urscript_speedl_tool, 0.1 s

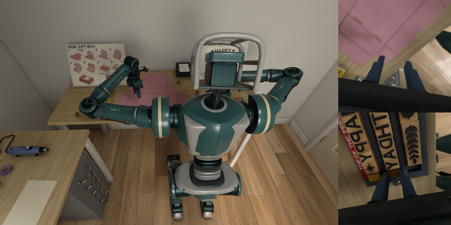R 336 765 812, -1 100 0, 4 0 -100, 24. L -198 659 783, -1 100 -1, 53 0 -85, 42. Base. Camera 801, -1 72 69, 100 1 0

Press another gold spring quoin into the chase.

speedl(in_tool([0.000, 0.001, 0.013, 0.00, 0.00, 0.00]), a=5) # right
rq_move(222) # right
speedl(in_tool([0.000, 0.000, 0.000, 0.00, 0.00, 0.00]), a=5) # left
rq_move(158) # left
set_base([0.000, 0.000, 0.00])
